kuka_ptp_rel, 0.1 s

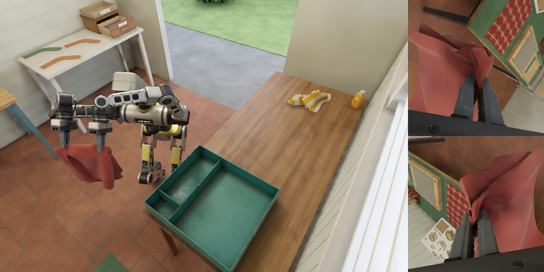R joints 128 39 -73 88 -94 104 138, 483 -205 390, 67 -1 -74, -74 0 -67, 7. L joints 156 -1 -119 66 -55 77 147, 481 -28 390, 67 1 -75, 75 0 67, 8. Torso joints 233. Base. Camera 1046 575 1180, -65 -15 -74, -16 98 -5

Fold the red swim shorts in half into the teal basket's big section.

R: PTP_REL {A1 -0.03, A2 0.10, A3 0.02, A4 0.04, A5 0.01, A6 -0.02, A7 -0.04}
R: GRIP(5.2)
L: PTP_REL {A1 -0.03, A2 -0.12, A3 0.01, A4 -0.12, A5 0.01, A6 0.05, A7 -0.01}
L: GRIP(5.6)
SET_base({forward 4.7, left -0.1, turn_left 3.64})
